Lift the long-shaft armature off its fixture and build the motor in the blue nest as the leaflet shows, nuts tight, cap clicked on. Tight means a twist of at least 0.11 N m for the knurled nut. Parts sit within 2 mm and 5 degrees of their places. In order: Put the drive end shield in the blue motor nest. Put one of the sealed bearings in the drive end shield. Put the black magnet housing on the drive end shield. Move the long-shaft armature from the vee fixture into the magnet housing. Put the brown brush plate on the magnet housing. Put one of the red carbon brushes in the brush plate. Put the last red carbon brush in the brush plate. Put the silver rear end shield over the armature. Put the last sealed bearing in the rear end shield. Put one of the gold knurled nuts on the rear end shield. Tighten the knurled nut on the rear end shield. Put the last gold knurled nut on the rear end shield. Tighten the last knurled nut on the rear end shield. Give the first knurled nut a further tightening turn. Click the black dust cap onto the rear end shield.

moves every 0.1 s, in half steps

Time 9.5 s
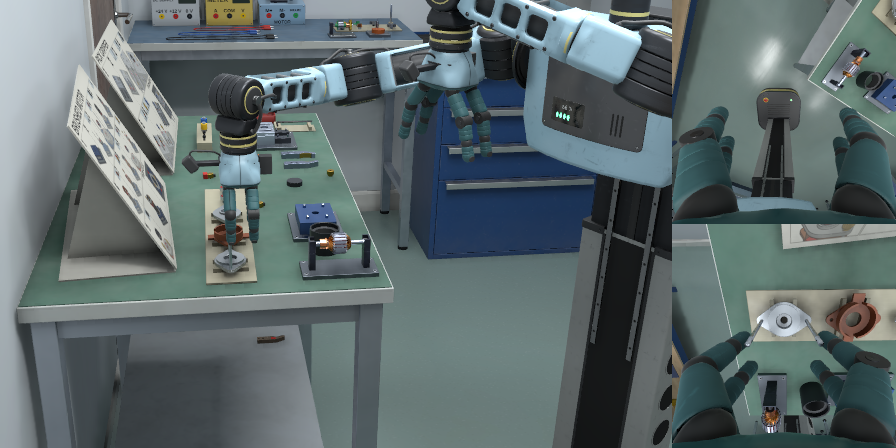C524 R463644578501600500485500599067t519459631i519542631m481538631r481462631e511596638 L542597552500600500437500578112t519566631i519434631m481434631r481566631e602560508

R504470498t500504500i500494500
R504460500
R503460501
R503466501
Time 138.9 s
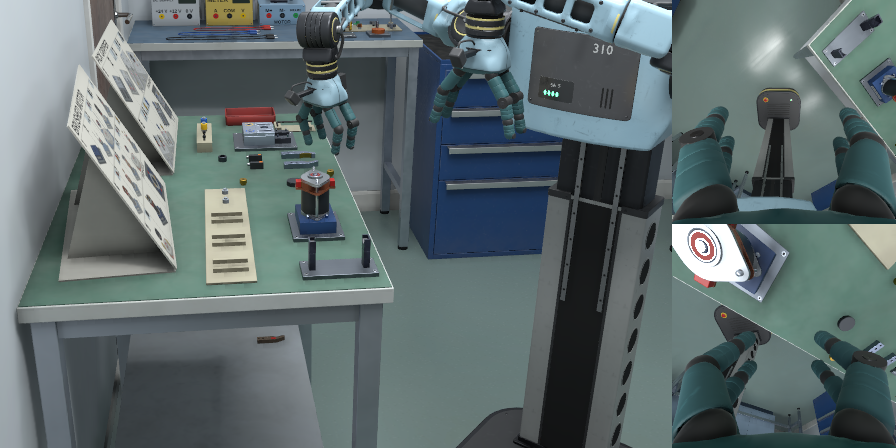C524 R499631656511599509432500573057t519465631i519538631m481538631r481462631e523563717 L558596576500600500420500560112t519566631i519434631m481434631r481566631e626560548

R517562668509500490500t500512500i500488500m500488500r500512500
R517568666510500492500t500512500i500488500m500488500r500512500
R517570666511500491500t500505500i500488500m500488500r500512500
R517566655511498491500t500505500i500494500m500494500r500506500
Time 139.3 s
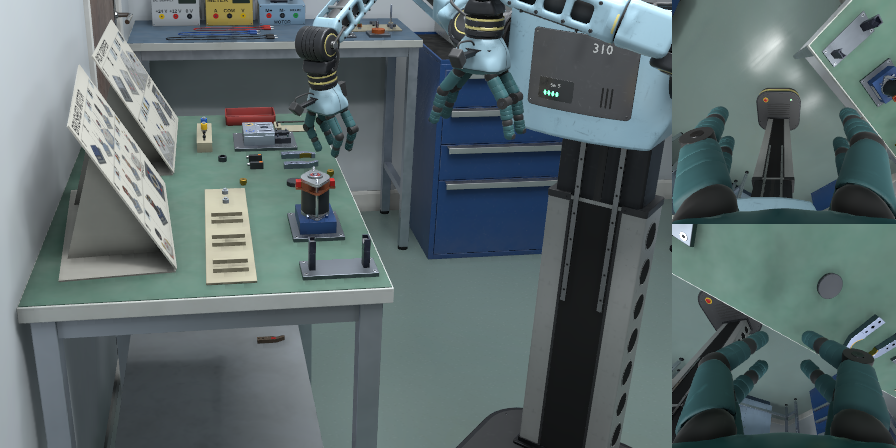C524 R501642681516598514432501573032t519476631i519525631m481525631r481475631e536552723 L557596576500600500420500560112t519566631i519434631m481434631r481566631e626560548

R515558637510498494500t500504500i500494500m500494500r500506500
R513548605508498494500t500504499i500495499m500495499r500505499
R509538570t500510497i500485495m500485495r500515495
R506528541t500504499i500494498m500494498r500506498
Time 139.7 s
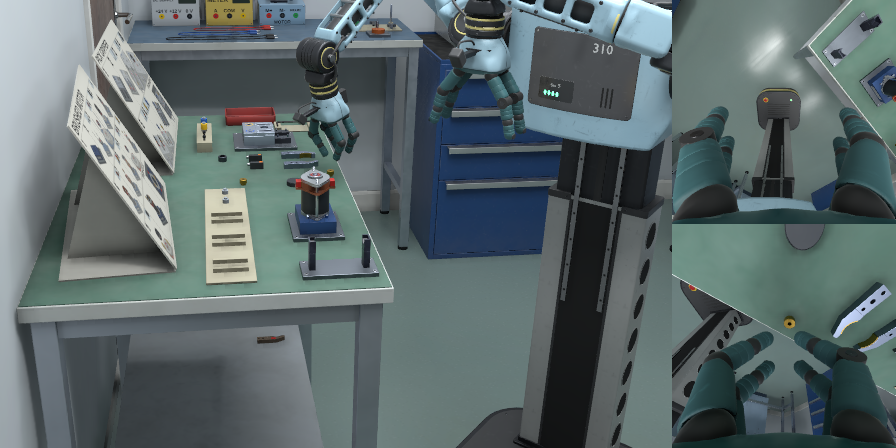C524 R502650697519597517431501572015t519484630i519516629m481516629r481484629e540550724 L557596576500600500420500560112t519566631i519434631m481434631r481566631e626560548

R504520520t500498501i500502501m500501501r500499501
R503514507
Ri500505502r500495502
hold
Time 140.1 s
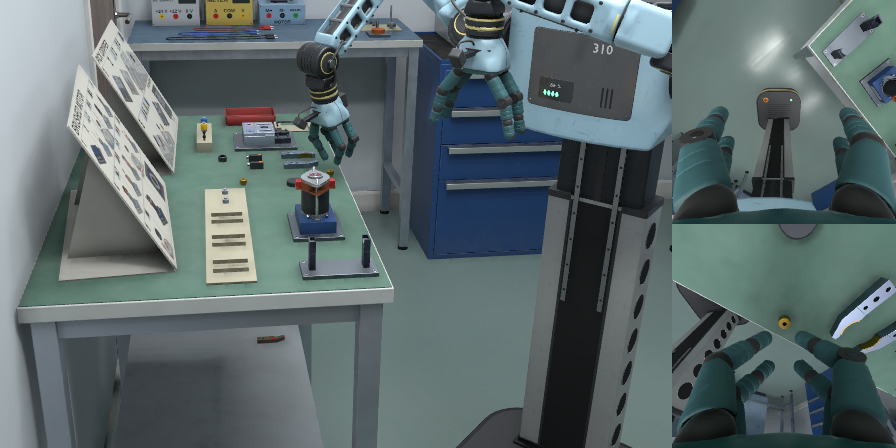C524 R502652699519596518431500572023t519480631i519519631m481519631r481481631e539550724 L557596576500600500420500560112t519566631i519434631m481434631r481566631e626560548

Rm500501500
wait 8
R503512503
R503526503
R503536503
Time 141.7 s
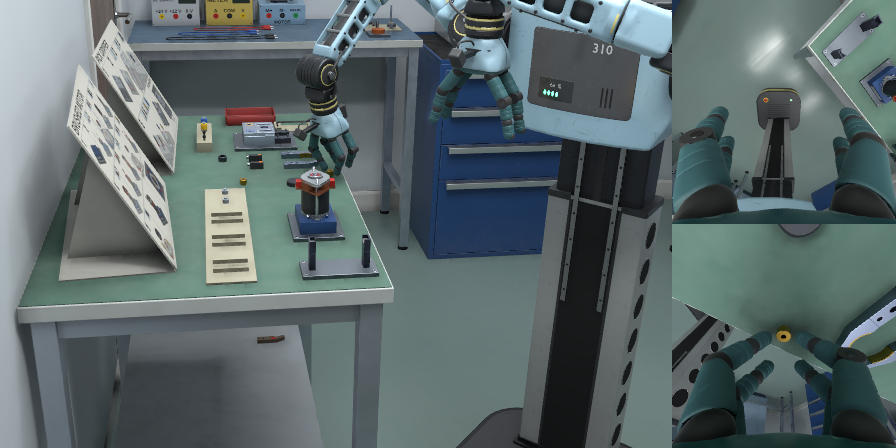C524 R502659699519596518431500572023t519480631i519520631m481520631r481480631e536553723 L557596576500600500420500560112t519566631i519434631m481434631r481566631e626560548

hold
hold
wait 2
Rt500505500i500495500m500495500r500505500
hold
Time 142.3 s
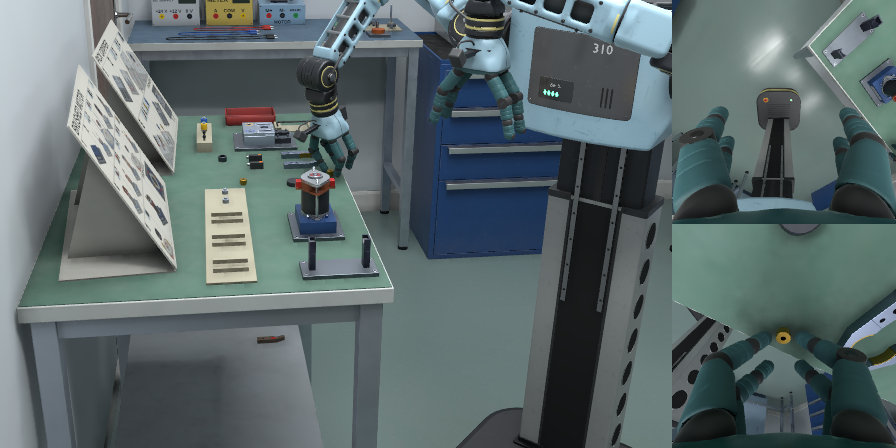C524 R502659699519596518431500572022t519481631i519519631m481519631r481481631e536553723 L557596576500600500420500560112t519566631i519434631m481434631r481566631e626560548

Rt500505500i500495500m500495500r500505500
Rt500505500i500495500m500495500r500505500
Rt500503499i500496499m500496499r500504499
hold
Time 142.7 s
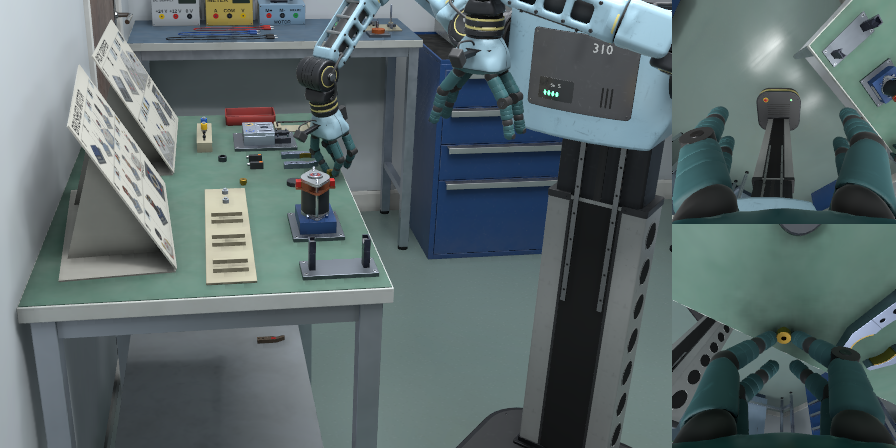C524 R502659699519596518431500572013t519486631i519515632m481513631r481487631e536553723 L557596576500600500420500560112t519566631i519434631m481434631r481566631e626560548

R503496501t500503499i500494498m500497499r500503499
R504484500i500495498
R504470498
R504462500
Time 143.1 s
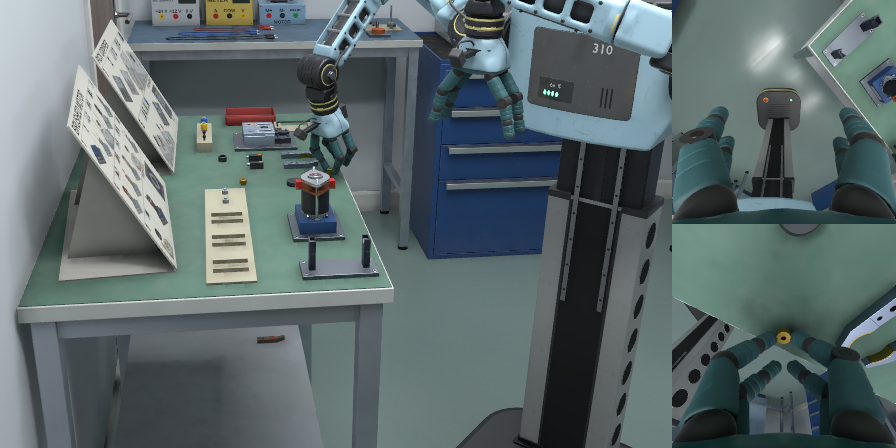C524 R503658699519597518431500572012t519486631i519514631m481511630r481489630e537552724 L557596576500600500420500560112t519566631i519434631m481434631r481566631e626560548

R503462501
R503468501
R503478501
R503486501
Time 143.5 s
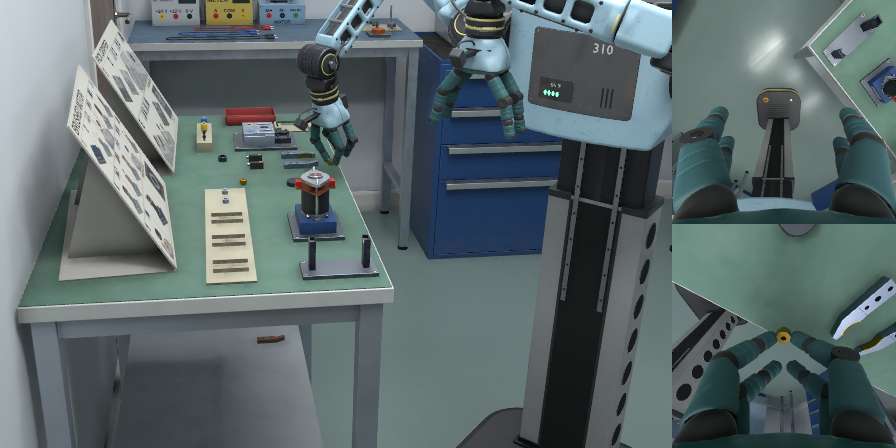C524 R503653699519597518431500572012t519486631i519514631m481510630r481490630e539550724 L557596576500600500420500560112t519566631i519434631m481434631r481566631e626560548

hold
R502496499
hold
hold
hold
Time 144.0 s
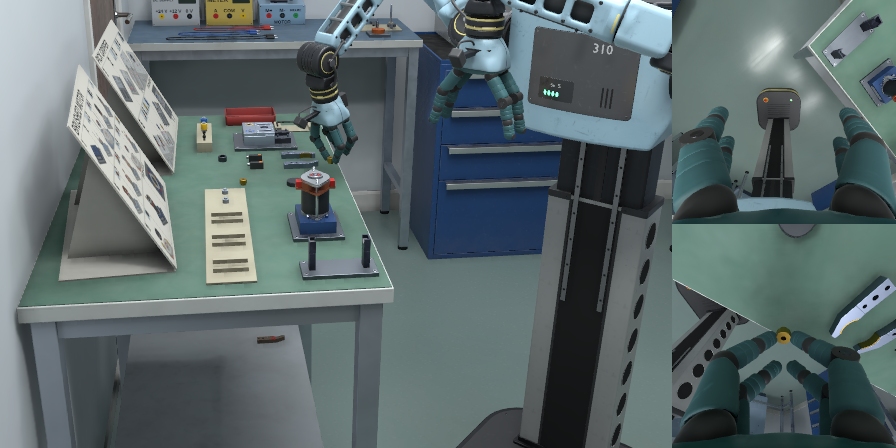C524 R503652699519596518431500572012t519486631i519514631m481510630r481490630e540550724 L557596576500600500420500560112t519566631i519434631m481434631r481566631e626560548

R503484497500496500500e507502506
R501468487500490500500
R496454454500468500500
R491446420500442500500
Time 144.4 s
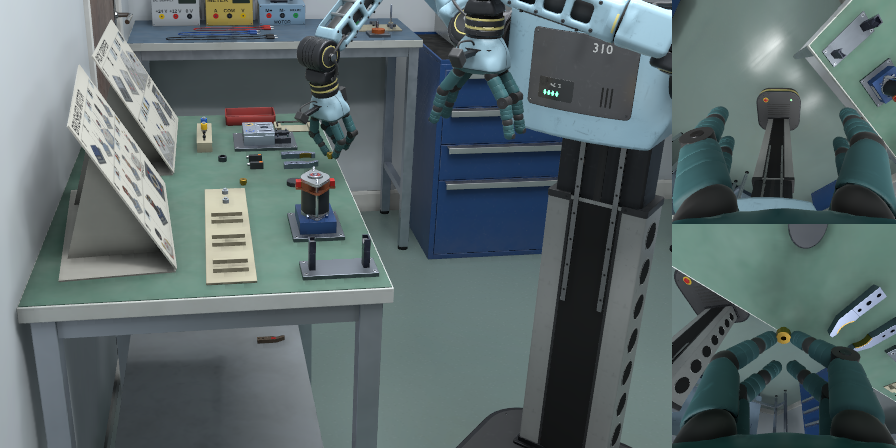C524 R502647695517597520425500566012t519486631i519514631m481510630r481490630e541549725 L557596576500600500420500560112t519566631i519434631m481434631r481566631e626560548

R486440382498416501500
R482434362498400501500
R481430350498392501500
R482428345498388501500
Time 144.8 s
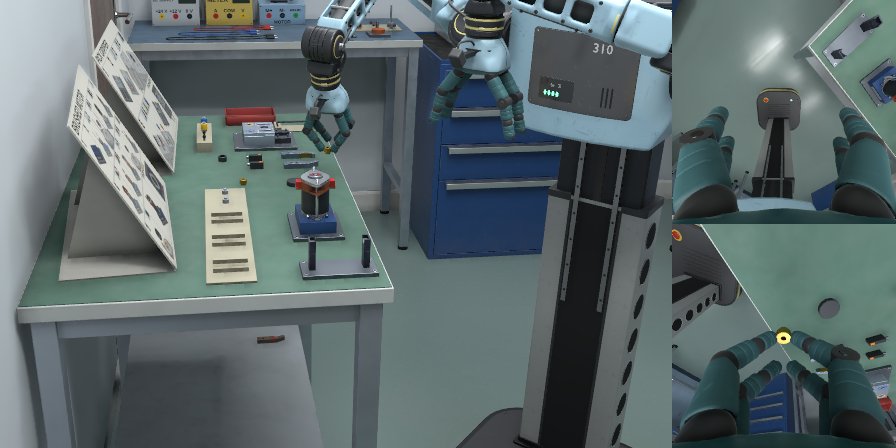C524 R499637675505597525402500520012t519486631i519514631m481510630r481490630e534553722 L557597576500600500420500560112t519566631i519434631m481434631r481566631e626560548

R483428343498386501500
R482432341497384499500
R481448339499382498500
R480466335499380498500e397686391
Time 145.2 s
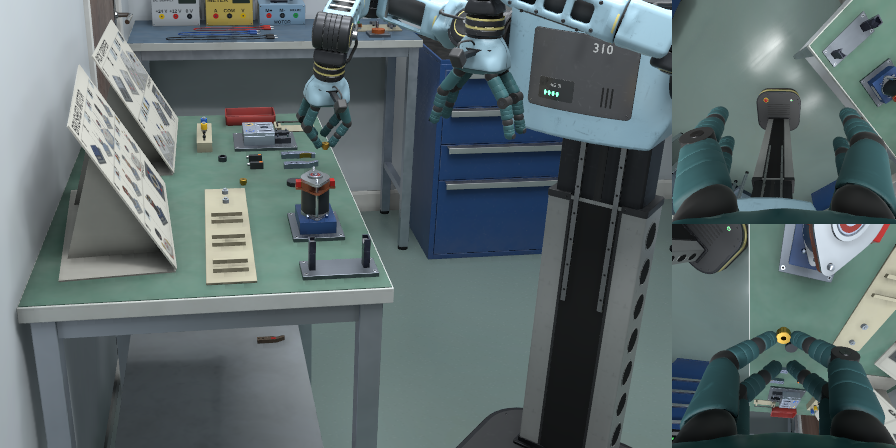C524 R495628650490597524409501458012t519486631i519514631m481510630r481490630e518568714 L558596576500600500420500560112t519566631i519434631m481434631r481566631e626560548

R479484333497378499500e416680366
R479494333497380499500e437634359
R485498348498390501500e457580375
R490500370499406503500e471536397
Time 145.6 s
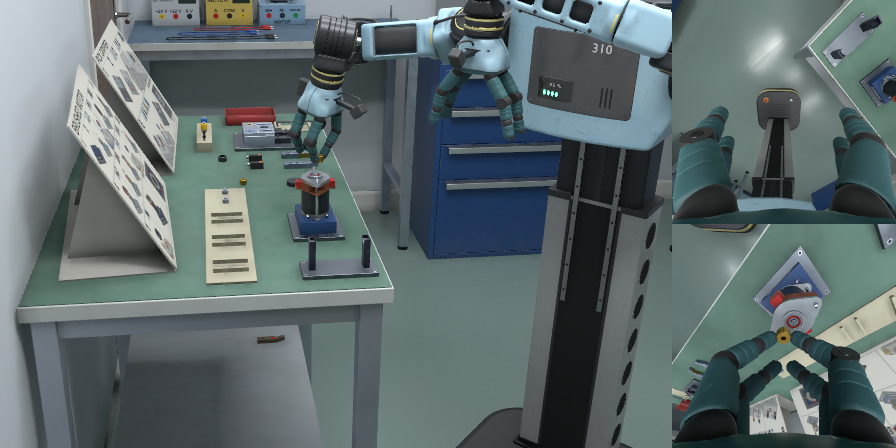C524 R491627626481597513449502414012t519486631i519514631m481510630r481490630e507591695 L557597576500600500420500560112t519566631i519434631m481434631r481566631e626560548

R494506412500434504500e483510438
R496514450e491498469
R500518478499482503500
R501516491
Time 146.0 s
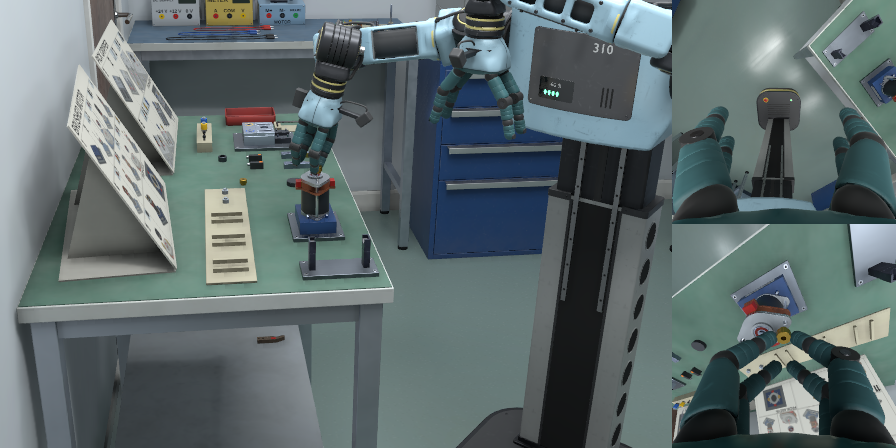C524 R490629617477597509469501405012t519486631i519514631m481510630r481490630e505592687 L557596576500600500420500560112t519566631i519434631m481434631r481566631e626560548

R503510497
hold
hold
hold
hold
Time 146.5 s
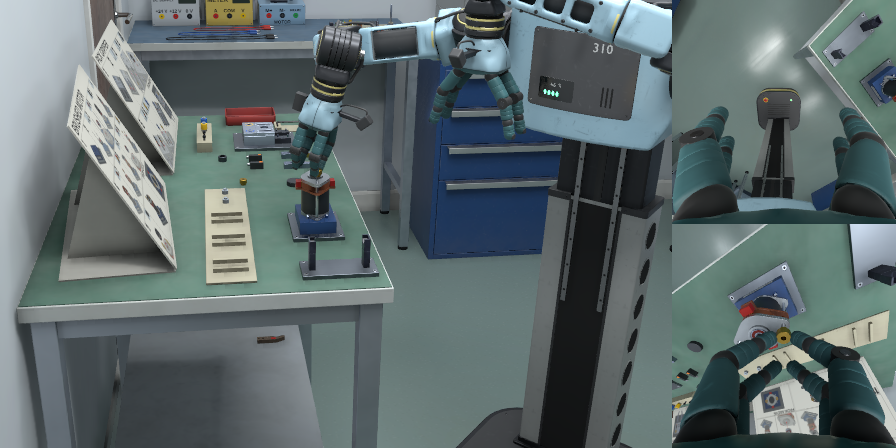C524 R490630616477597508470501405012t519486631i519514631m481510630r481490630e505592687 L557596576500600500420500560112t519566631i519434631m481434631r481566631e626560548

R503502501
R503506501
R503510501
R504510500
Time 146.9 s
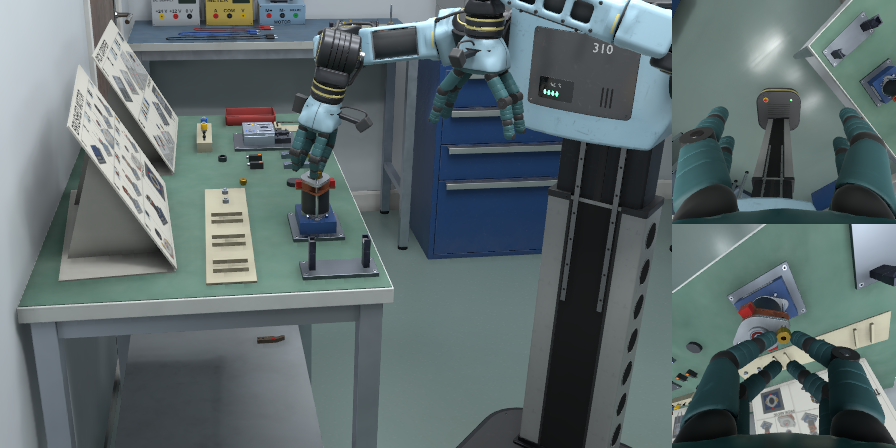C524 R490631616477597508470501405012t519486631i519514631m481510630r481490630e505592687 L557596576500600500420500560112t519566631i519434631m481434631r481566631e626560548

R504510500
R504508498
hold
hold
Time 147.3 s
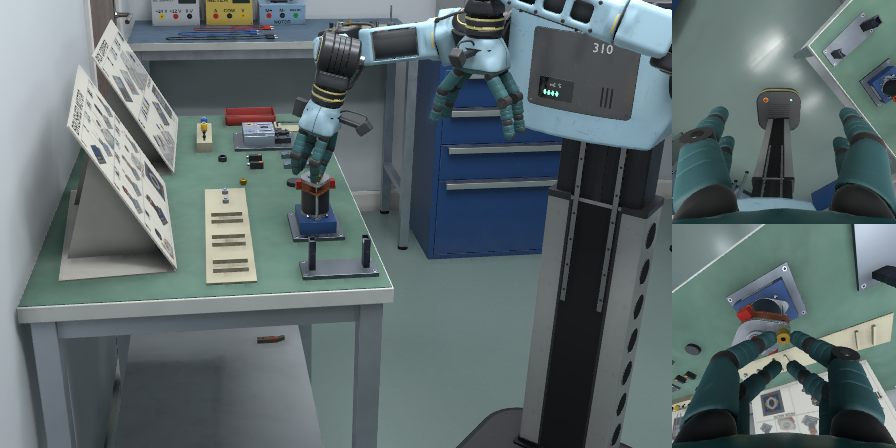C524 R490633616477597508470501405012t519486631i519514631m481510630r481490630e505593687 L557596576500600500420500560112t519566631i519434631m481434631r481566631e626560548

hold
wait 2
R503498503500520500500
R505498507500544500500e497500486
R508500510500580500500e495498476
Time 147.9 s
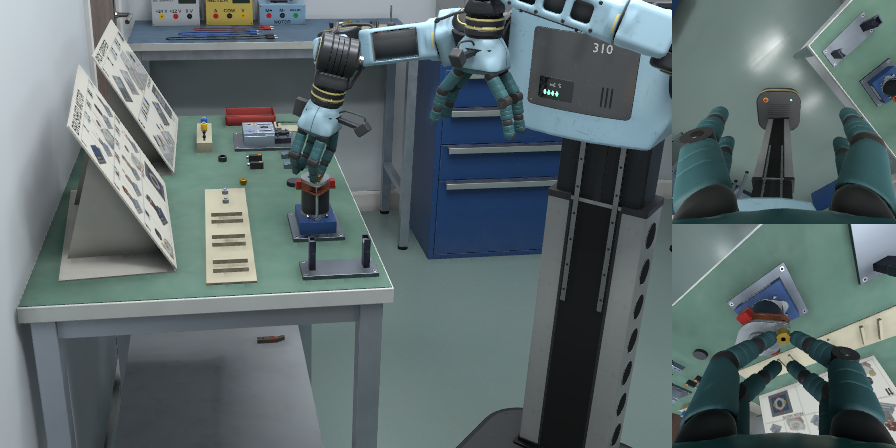C524 R490633617478597511458501409012t519486631i519514631m481510630r481490630e505593686 L557596576500600500420500560112t519566631i519434631m481434631r481566631e626560548

R510500513500606500500e493492473
R514498512500624500500e492486471
R515498511500632500500e492476475
R518498508501634502500e493480479
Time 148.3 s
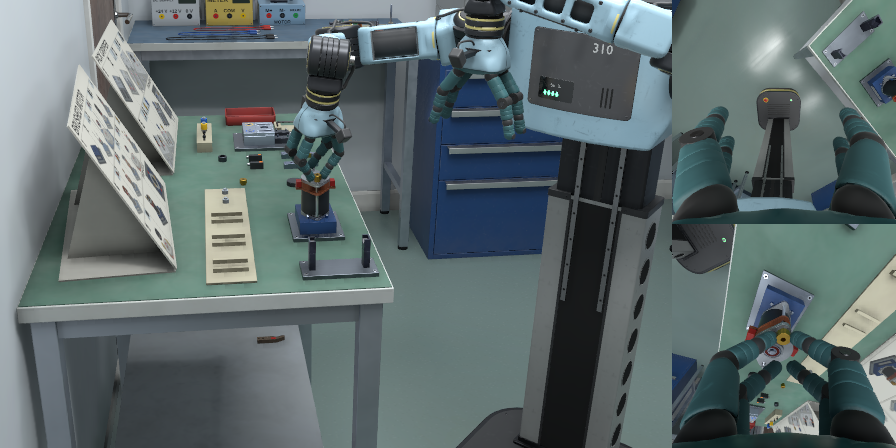C524 R492633619489597522412501452012t518486631i519514631m481510630r481490630e504591683 L557596576500600500420500560112t519566631i519434631m481434631r481566631e626560548

R520498507501636502500e495482489
R520498502501636502500e497484493
R522498500500638500500
R520498496500638500500
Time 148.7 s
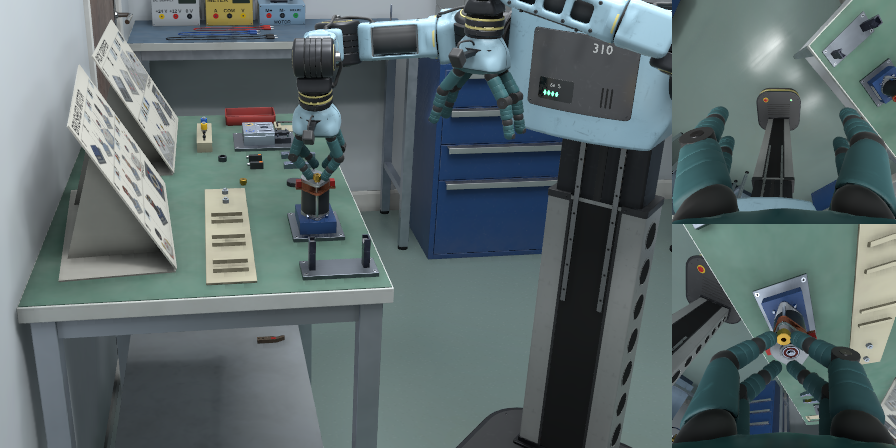C524 R495633619506597524403501523012t518486631i519514631m481510630r481490630e503588682 L557596576500600500420500560112t519566631i519434631m481434631r481566631e626560548

R519498494500636500500
R518498491500636500500
R516498487500636500500
R513498484500636500500
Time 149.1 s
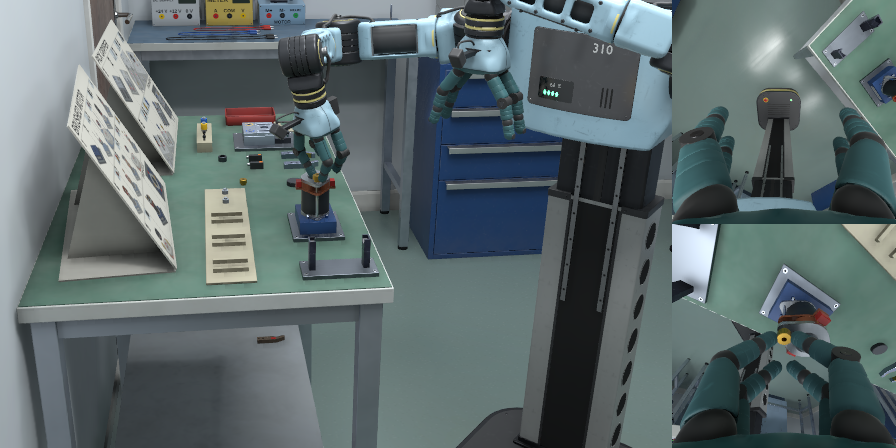C524 R497633618520597513443501582012t518486631i519515631m481510630r481490630e504588684 L557596576500600500420500560112t519566631i519434631m481434631r481566631e626560548

R510498483499636498500
R508500484499636498500
R504498483499638498500
R501498482499638498500
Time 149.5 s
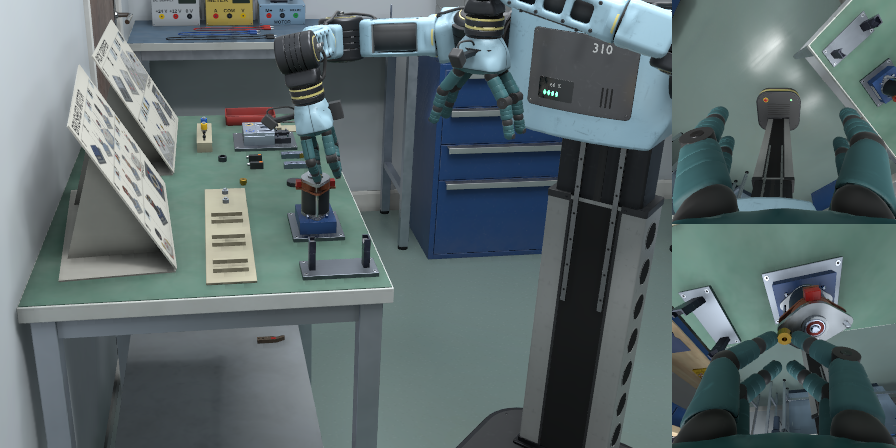C524 R498633615524597496512501599012t518487631i519515631m481510630r481490630e505588689 L557596576500600500420500560112t519566631i519434631m481434631r481566631e626560548

R498498484499638498500
R494498485499636498500
R492498486499636498500
R489498489499636498500
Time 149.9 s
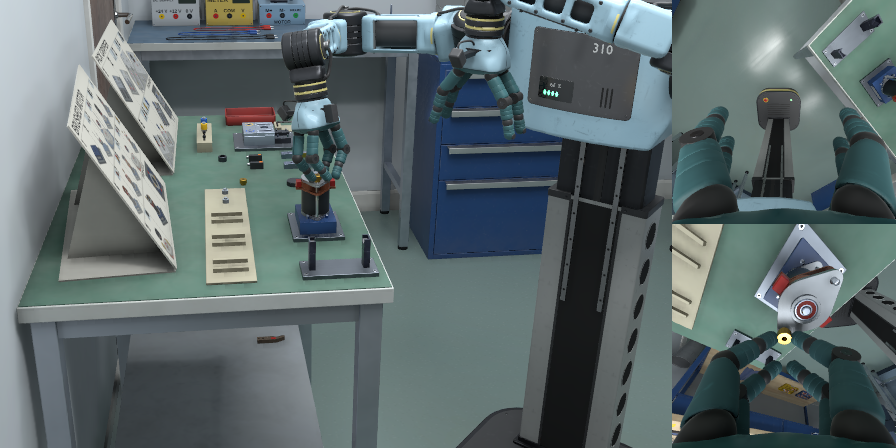C524 R497633612516597481576501566012t519487631i519515631m481510630r481490630e507586696 L557596576500600500420500560112t519566631i519434631m481434631r481566631e626560548

R487498490499636498500
R487498495500636500500
R486498497500636500500
R486498502500636500500
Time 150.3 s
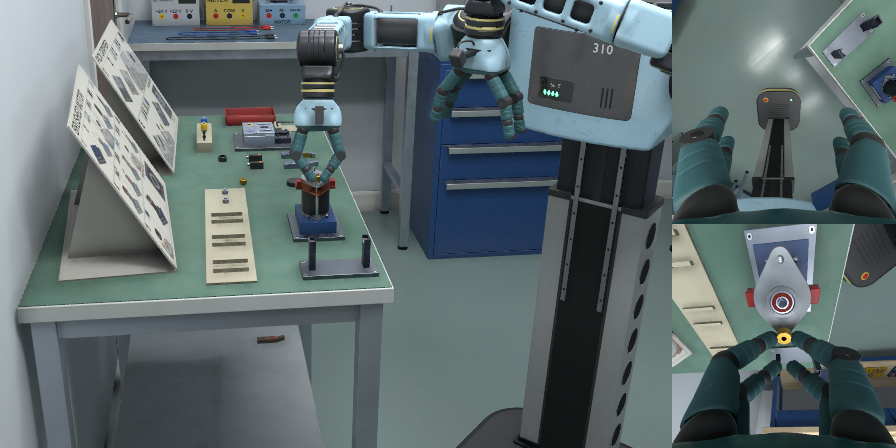C524 R494633611499597476600501499012t519486631i519515631m481510630r481490630e508584699 L557596576500600500420500560112t519566631i519434631m481434631r481566631e626560548

R486498503500634500500
R489498505498618501500
R492498506498596501500
R495498504498562501500
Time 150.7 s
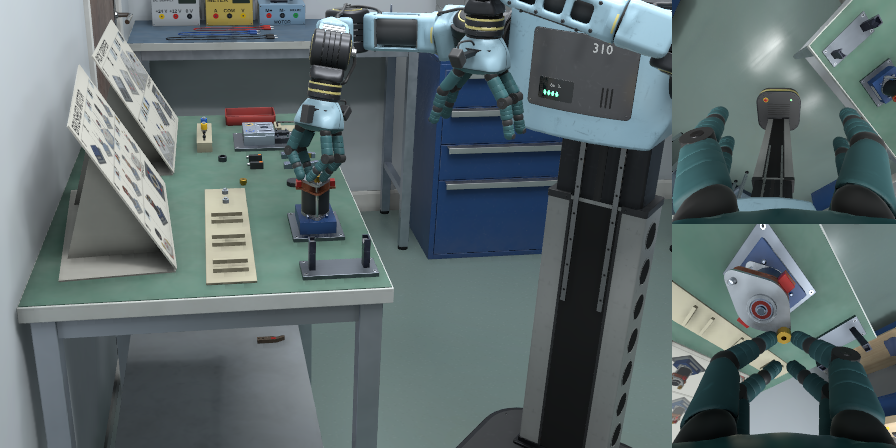C524 R491633612485597480581501442012t519486631i519514631m481510630r481490630e508585699 L557596576500600500420500560112t519566631i519434631m481434631r481566631e626560548

R500498504500534500500
hold
hold
hold
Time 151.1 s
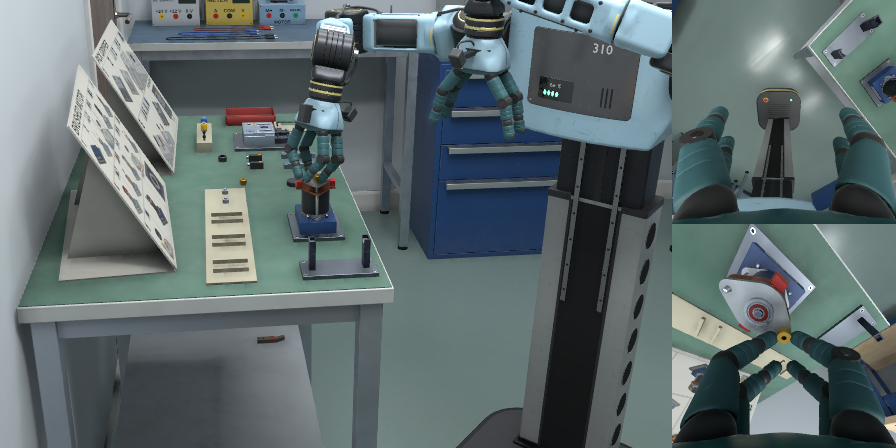C524 R491633612483597482575501434012t518486631i519514631m481510630r481490630e508585698 L557596576500600500420500560112t519566631i519434631m481434631r481566631e626560548

hold
R504500500i500497500
Rt500501500i500499500
Rt500499500i500501500m500501500r500499500
Rt500497500i500503500m500504500r500496500
Rt500495500i500505500m500505500r500495500
hold
Rt500498500i500502500m500504501r500496501
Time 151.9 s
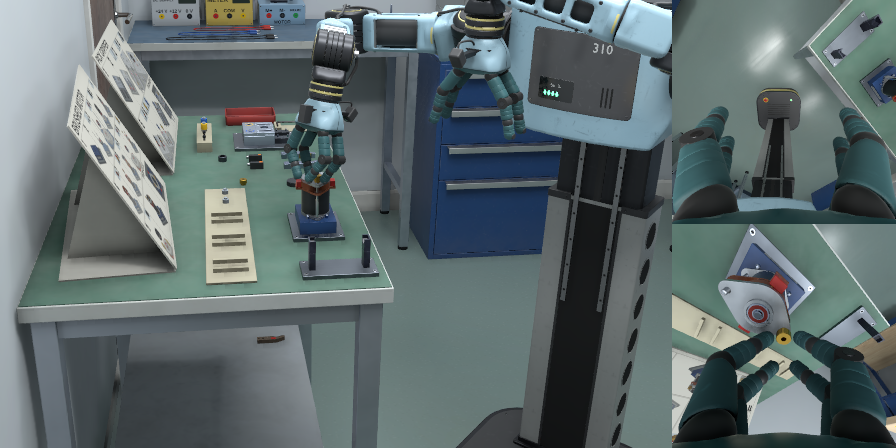C524 R491633612483597482575501434021t518481631i519519631m481515630r481485630e508585698 L557596576500600500420500560112t519566631i519434631m481434631r481566631e626560548

Rm500503501r500496501
R503496501m500503501
R503486501
R503476501
R503468501m500501500r500499500
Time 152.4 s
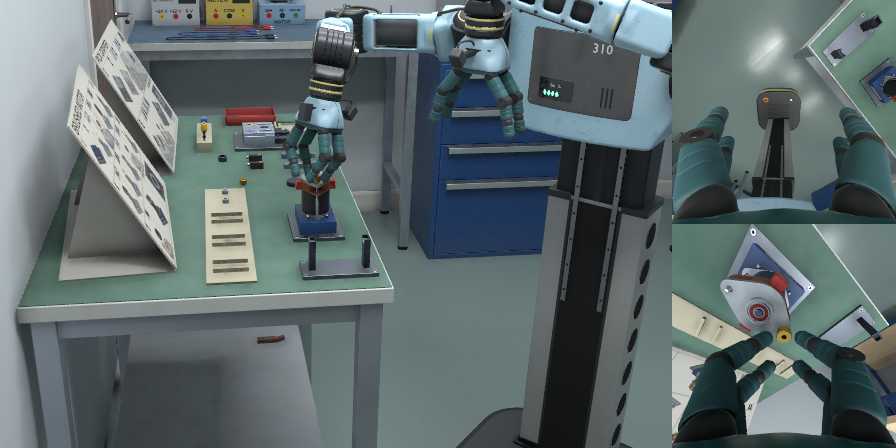C524 R491632612483597482575501434022t518481631i519519631m481518631r481482631e508585698 L557596576500600500420500560112t519566631i519434631m481434631r481566631e626560548

R504468500
R504474500
R504480498
R502488499
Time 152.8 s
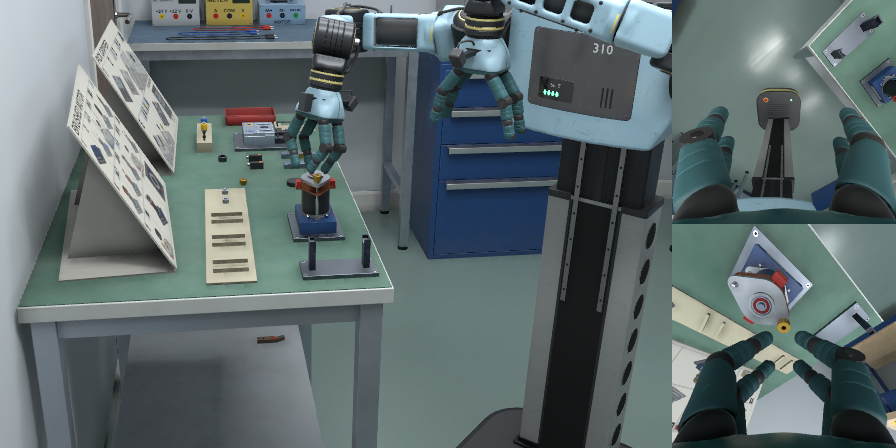C524 R491628612483597482575501434022t518481631i519519631m481518631r481482631e507585697 L557596576500600500420500560112t519566631i519434631m481434631r481566631e626560548

hold
hold
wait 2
Rt500498501i500502501m500503501r500497501
Rt500487503i500513503m500514503r500486503
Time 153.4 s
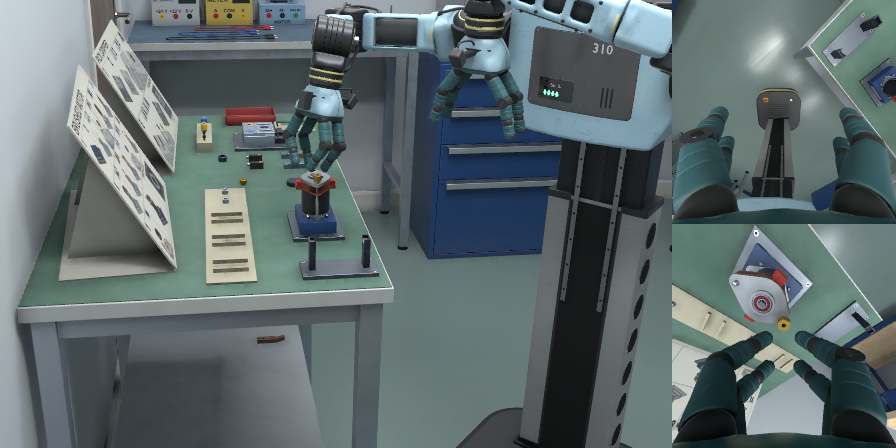C524 R491627612483597482575501434023t518480632i519520632m481519631r481480631e507585697 L557596576500600500420500560112t519566631i519434631m481434631r481566631e626560548

Rt500472503i500530503m500531503r500469503
Rt500461500i500540500m500540500r500460500
Rt500465497i500536497m500535498r500465498
Rm500523496r500477496
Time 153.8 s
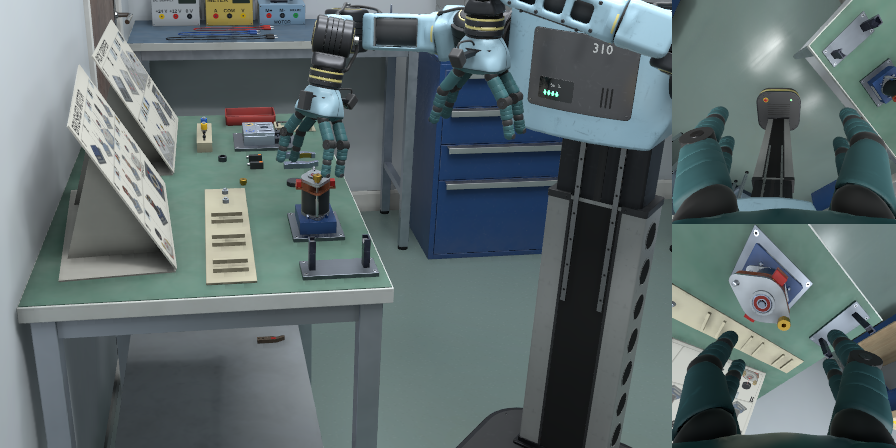C524 R491627612483597482575501434103t518439633i519558633m481558633r481442633e507585697 L557596576500600500420500560112t519566631i519434631m481434631r481566631e626560548

hold
hold
hold
R503498503500478500500t500512500i500489500m500488500r500512500
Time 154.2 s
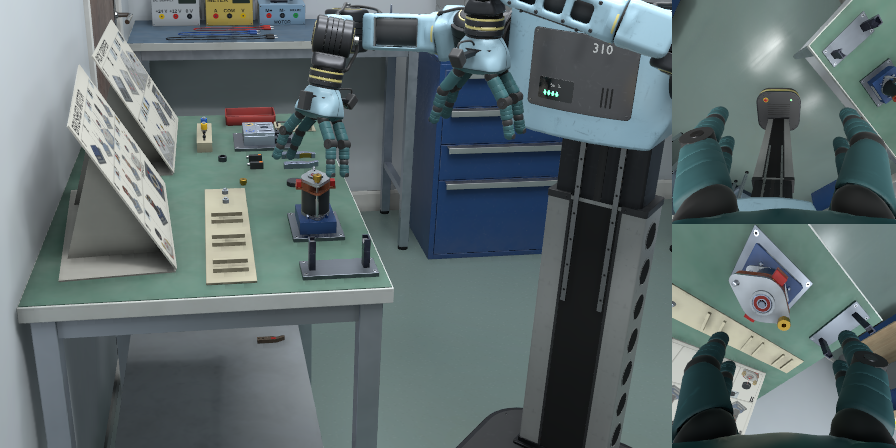C524 R491627612483597482575501434112t518434632i519565631m481565631r481435631e507585697 L557596576500600500420500560112t519566631i519434631m481434631r481566631e626560548

R502498506500454500500
R501496508500420500500t500510499i500489499m500488500r500512500
R501496508500396500500t500509499i500491499m500490499r500511499
R499496509500380500500t500510499i500490499m500489498r500511498
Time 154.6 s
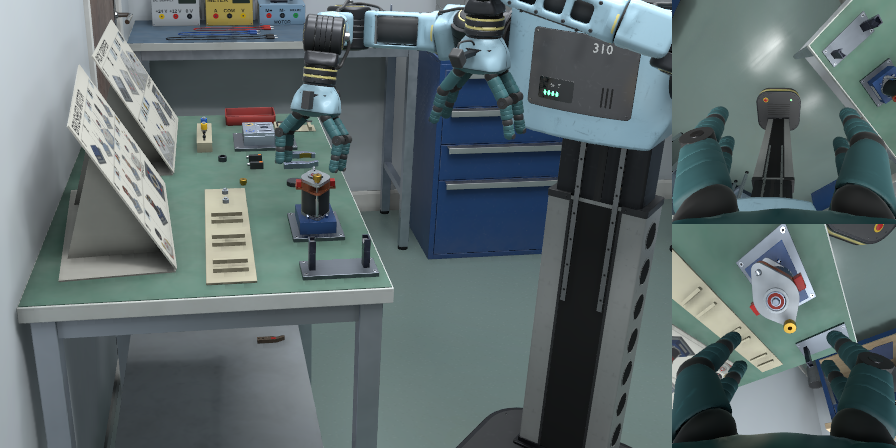C524 R491627613492597477595501470086t518449631i519551631m481550631r481450631e508584700 L557596576500600500420500560112t519566631i519434631m481434631r481566631e626560548

R500496506498372501500t500511494i500488494m500489493r500511493
R499494507497368499500t500512488i500488489m500486487r500514486
R499496507497368499500t500517483i500482483m500484483r500516483e490504480
R500496506498368501500t500514486i500486485m500487486r500513486
